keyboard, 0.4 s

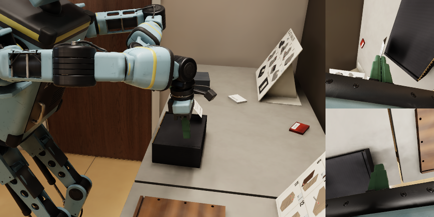R 80 523 933, 13 99 -3, -19 0 -98, 0. L 68 484 1178, 80 59 -12, -59 81 8, 0. Base. Camera 669, 1 43 90, 100 -1 0

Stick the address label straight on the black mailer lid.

L> a10 f14 s88 e2 l1
